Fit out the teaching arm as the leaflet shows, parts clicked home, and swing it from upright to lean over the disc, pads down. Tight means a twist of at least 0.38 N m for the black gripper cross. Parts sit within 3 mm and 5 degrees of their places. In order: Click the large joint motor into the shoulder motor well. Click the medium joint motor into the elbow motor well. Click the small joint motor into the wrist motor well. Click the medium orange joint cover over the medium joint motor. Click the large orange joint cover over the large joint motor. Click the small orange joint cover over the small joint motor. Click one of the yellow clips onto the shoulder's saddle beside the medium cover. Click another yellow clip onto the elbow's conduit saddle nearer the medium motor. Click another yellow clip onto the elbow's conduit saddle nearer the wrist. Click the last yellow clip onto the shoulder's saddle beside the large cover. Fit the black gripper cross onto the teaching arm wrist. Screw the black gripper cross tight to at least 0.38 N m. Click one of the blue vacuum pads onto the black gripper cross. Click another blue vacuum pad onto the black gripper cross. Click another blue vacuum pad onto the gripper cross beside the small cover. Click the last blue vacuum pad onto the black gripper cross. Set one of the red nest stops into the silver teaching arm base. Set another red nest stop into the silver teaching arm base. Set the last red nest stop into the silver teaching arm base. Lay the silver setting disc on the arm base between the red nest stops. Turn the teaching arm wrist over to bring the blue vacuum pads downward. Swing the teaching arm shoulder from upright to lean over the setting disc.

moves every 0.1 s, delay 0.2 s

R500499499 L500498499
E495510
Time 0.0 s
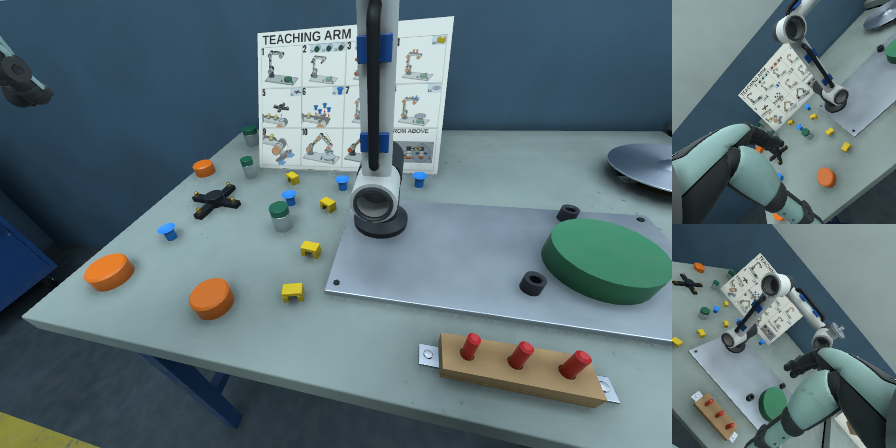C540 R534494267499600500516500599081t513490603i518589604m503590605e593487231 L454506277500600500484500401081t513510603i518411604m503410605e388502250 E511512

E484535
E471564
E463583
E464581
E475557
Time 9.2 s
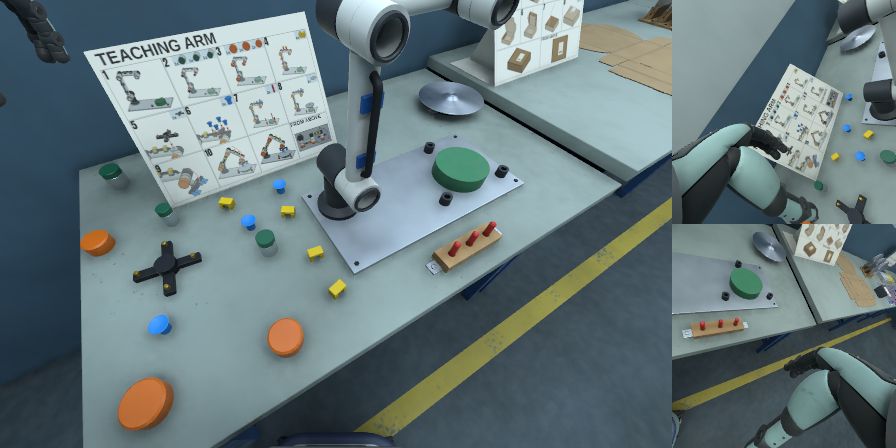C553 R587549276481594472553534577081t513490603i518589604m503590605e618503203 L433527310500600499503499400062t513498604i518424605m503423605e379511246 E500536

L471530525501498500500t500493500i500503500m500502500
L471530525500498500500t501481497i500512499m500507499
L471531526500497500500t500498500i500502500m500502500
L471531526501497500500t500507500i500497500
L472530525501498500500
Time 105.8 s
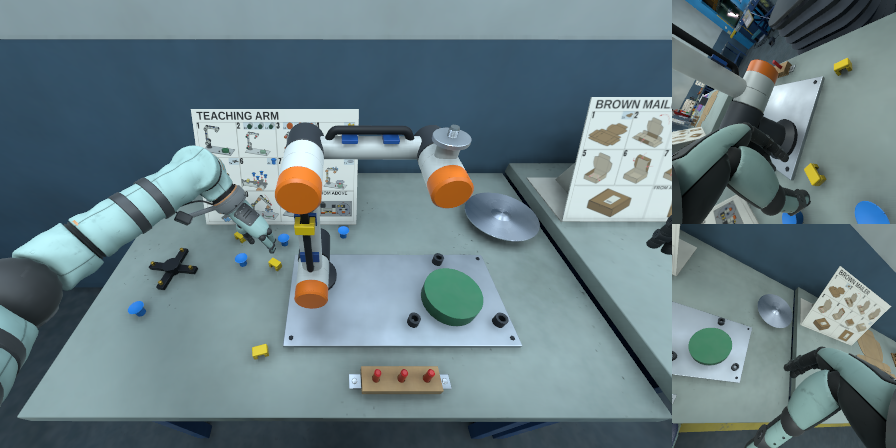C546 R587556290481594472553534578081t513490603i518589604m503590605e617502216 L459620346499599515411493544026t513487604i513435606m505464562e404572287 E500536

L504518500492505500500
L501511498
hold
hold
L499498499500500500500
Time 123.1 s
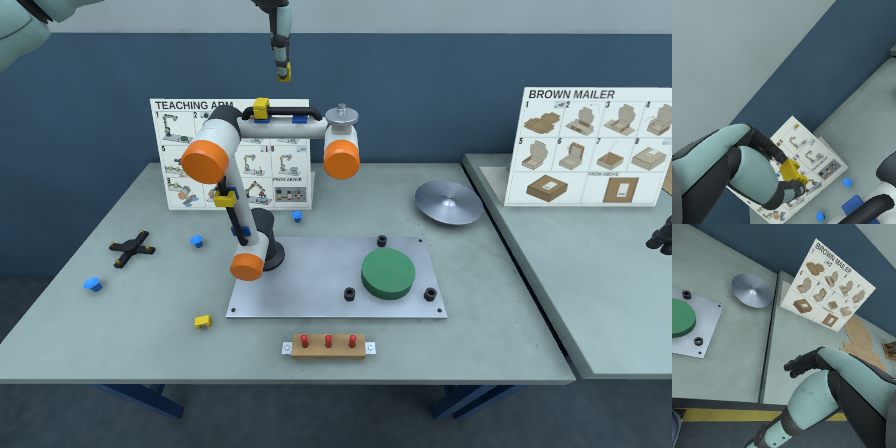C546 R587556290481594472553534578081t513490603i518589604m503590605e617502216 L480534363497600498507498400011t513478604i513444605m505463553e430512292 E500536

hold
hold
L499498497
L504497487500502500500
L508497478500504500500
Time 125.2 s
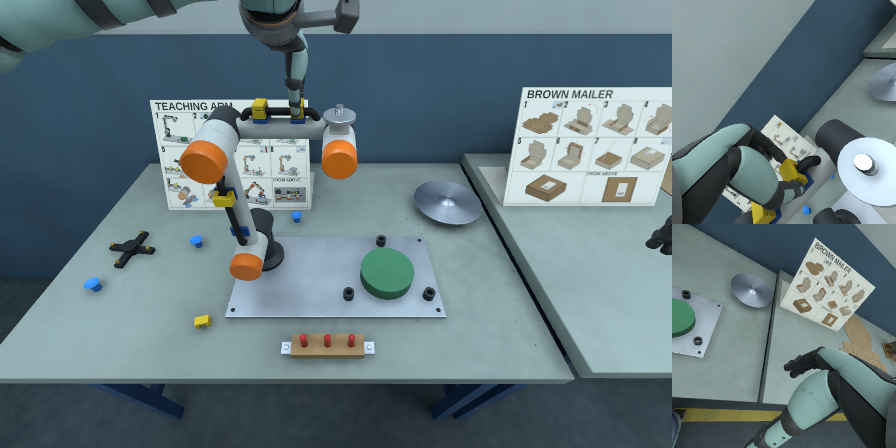C546 R587556290481594472553534578081t513490603i518589604m503590605e616502216 L485543351496600500500500400011t513477604i513444605m505463553e422513291 E500536

hold
hold
L498506500t502481493i503520493
L498505500t499500500i500501500
L497503500500500500500t500501500i500499500
L497501499t500501500i500499500
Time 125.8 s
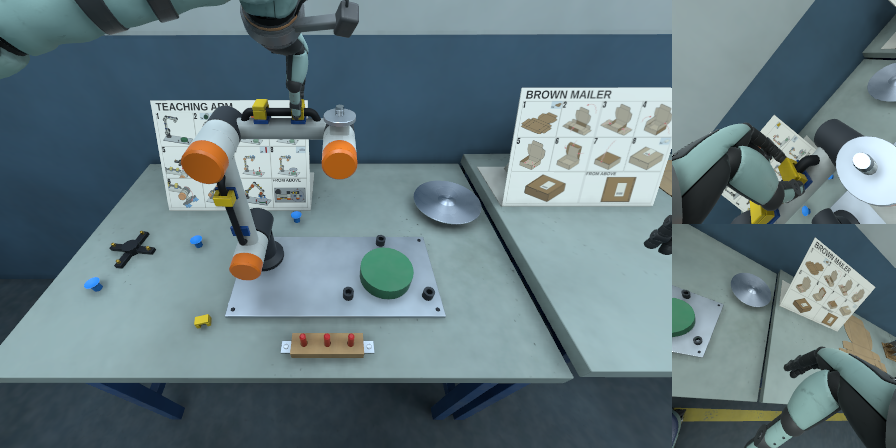C546 R587556290481594472553534578081t513490603i518589604m503590605e616502217 L485543351496600500500500400012t513478604i512443605m505463553e422513292 E500536

L498496499t500501500i500498500
L499493498t500501500i500497500
L500490498t500506500i500494500m500501503
L499487498i500496500m500500505
L494484497500501500500t500503500m500500506
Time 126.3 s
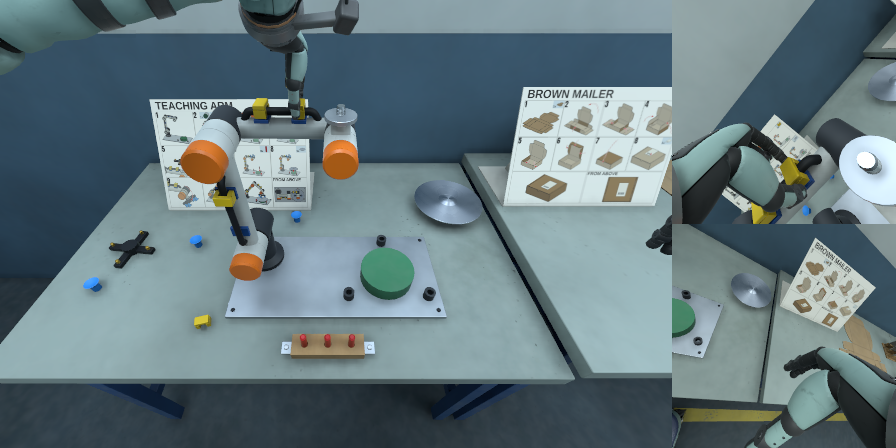C546 R587556290481594472553534578081t513490603i518589604m503590605e616502216 L485542350496600500500500400017t513481604i512440605m505463553e422512291 E500536

L488482494501503500500t500502500i500498500m500500505
L474483488501506499500m500500504
L460487483502509499500m500500503
L451492480502511500500
L447497480502512500500
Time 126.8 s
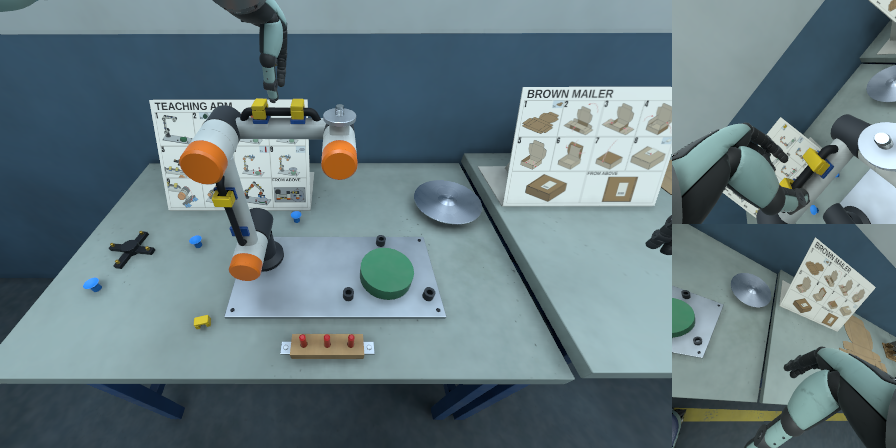C546 R587556290481594472553534578081t513490603i518589604m503590605e616502216 L477534347497600502493501400024t513486604i512435605m505464561e416510287 E500536

L447504481502513500500
L449511483501514501500
L452519484501515501500
L455526485501515500500
L460534486500516501500
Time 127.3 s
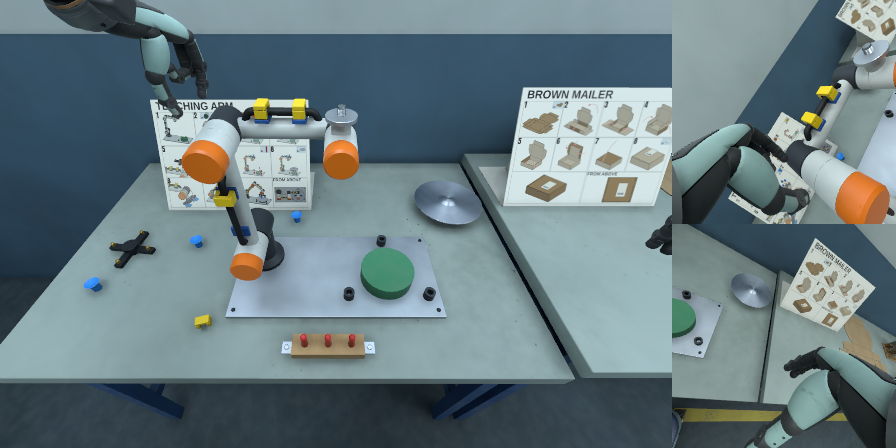C546 R587556290481594472553534578081t513490603i518589604m503590605e617502216 L450537337497600508468506405025t513487604i512435605m505464562e389518272 E500536

L467541487500516501500
L474546487499516501500
L481548487499516501500
L487550487499516501500
L491550487499516501500
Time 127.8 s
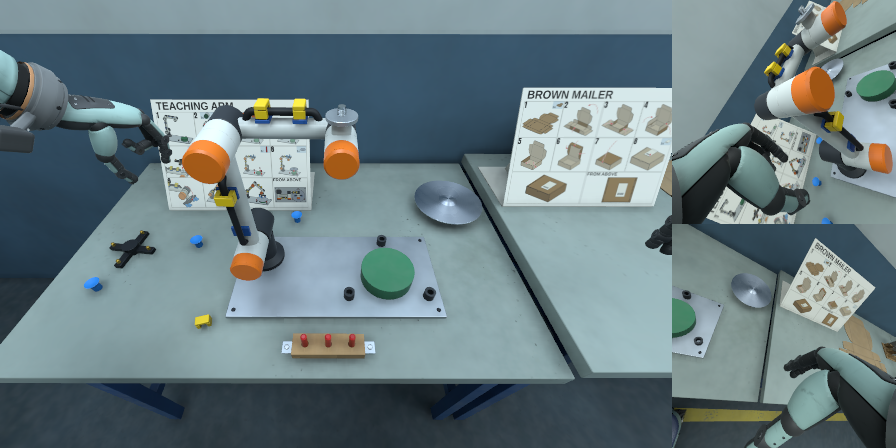C546 R587556290481594472553534578081t513490603i518589604m503590605e617502217 L431559330499600509441507420025t513487604i512435605m505464562e374529253 E500536

L495551485499516501500
L497551484498516501500
L499550483498516501500
L502550483498515501500e499514505
L503550482497515501500
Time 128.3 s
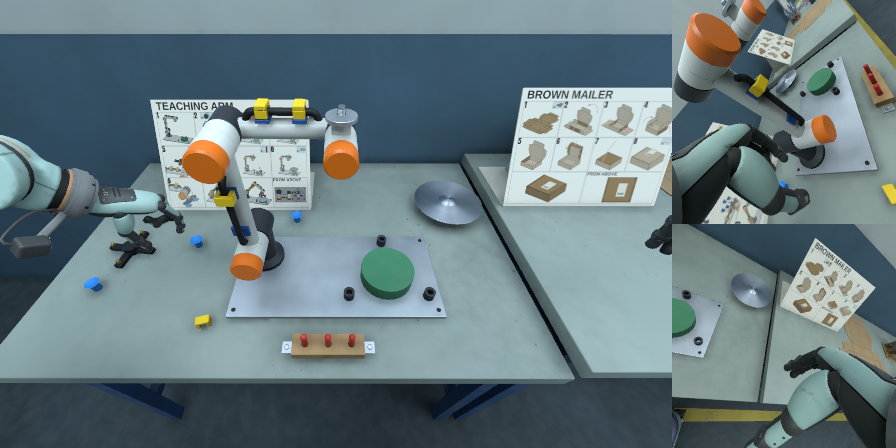C546 R587556290481594472553534578081t513490603i518589604m503590605e617502217 L428588323500600507419504441025t513487604i512435605m505464562e370535246 E500536

L504549482497514501500
L504549482497513501500
L504548483497512500500
L503541487498510500500
L502532492498507500500
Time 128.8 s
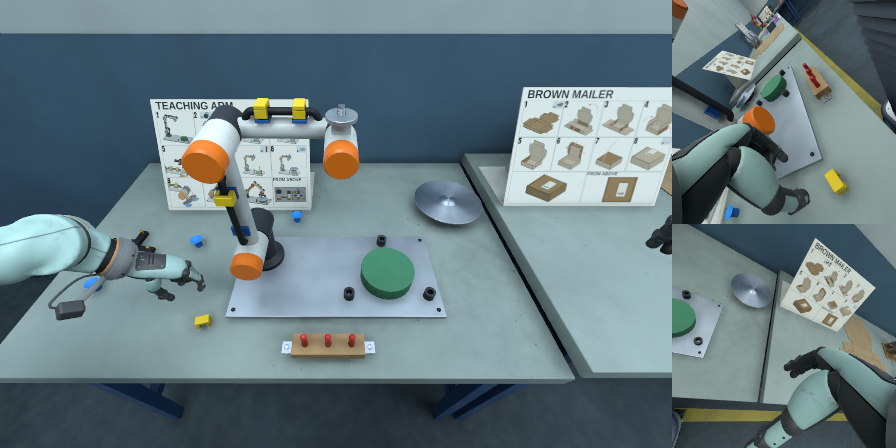C546 R587556290481594472553534578081t513490603i518589604m503590605e617502216 L430617313500600502406500465025t513487604i512435605m505464562e369545249 E500536

L501518496
L501504498500501501500
hold
hold
hold
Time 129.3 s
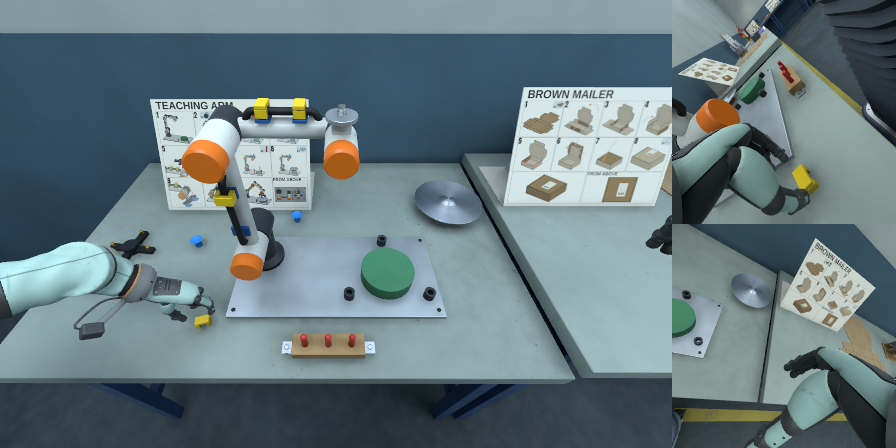C546 R587556290481594472553534578081t513490603i518589604m503590605e617502216 L431629310500600500403500474025t513487604i512435605m505464562e370554252 E500536

hold
L500499500
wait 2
L501505499
L502512500501501499500
L501514500
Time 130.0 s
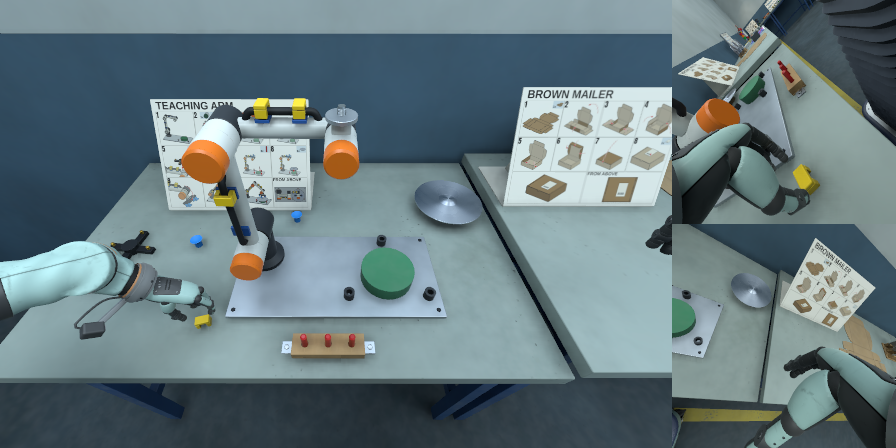C546 R587556290481594472553534578081t513490603i518589604m503590605e617502216 L430629310500600500404499474025t513487604i512435605m505464562e370554252 E500536

L500511499t500497500i500502500
L500506499t500495500i500504500
L501502499i500504500
Lt500496500i500505500
Lt500497500i500504500
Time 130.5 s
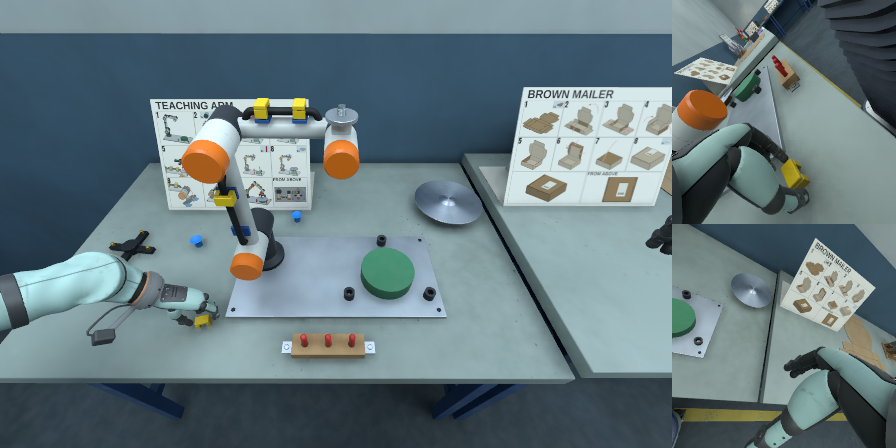C546 R587556290481594472553534578081t513490603i518589604m503590605e617502216 L431636310501600500403501475022t513485604i512437605m505464562e371559253 E500536

Lt500497500i500504500
Lt500497500i500504500
Lt500496500i500502500
Lt501487497i502513497m500500499
Lt503474491i505526490m500500497
Lt504464483i507536481
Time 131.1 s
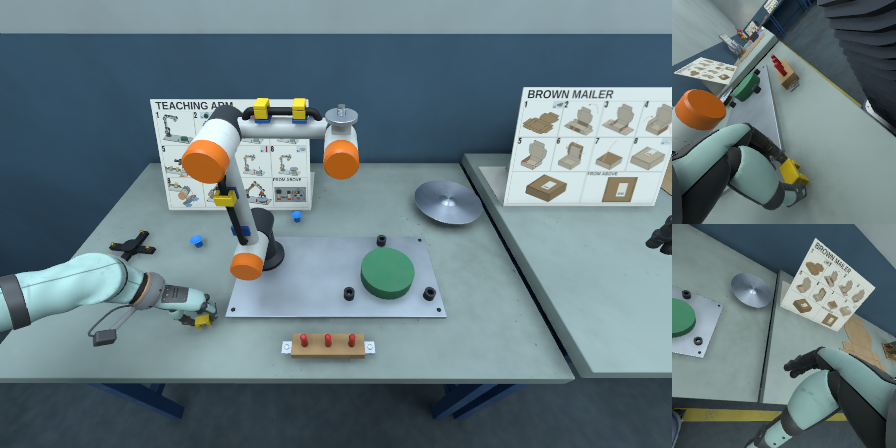C546 R587556290481594472553534578081t513490603i518589604m503590605e617502216 L431636310500600500403501475014t513480604i512442605m505464562e371559253 E500536

L500497499501500500500m500500497
L500487498504501501500t504463482i507536480m500500497e498488498
L501477498508502502500t504464482
L503475498513503502500i507536480m500500497
L505477498516503502500
